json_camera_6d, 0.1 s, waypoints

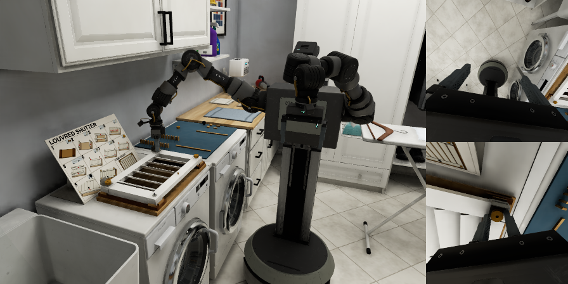R -296 30 1587, 0 93 37, -9 -37 93, 30. L 292 -2 978, 0 93 37, -92 -14 37, 110. Base. Camera 692, 0 -93 -37
{"right": {"position": [-0.296, 0.030, 1.587], "rotation": [-0.996, 0.032, -0.080, -0.086, -0.368, 0.926], "gripper": 0.030}, "left": {"position": [0.292, -0.002, 0.978], "rotation": [-0.396, 0.336, -0.855, -0.918, -0.145, 0.369], "gripper": 0.110}, "base": [0.000, 0.000, 0.000]}

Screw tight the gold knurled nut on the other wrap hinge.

{"right": {"position": [-0.296, 0.030, 1.587], "rotation": [-0.937, 0.128, -0.325, -0.349, -0.346, 0.871], "gripper": 0.017}, "left": {"position": [0.292, -0.002, 0.978], "rotation": [-0.396, 0.336, -0.855, -0.918, -0.145, 0.368], "gripper": 0.110}, "base": [0.001, 0.000, 0.000]}
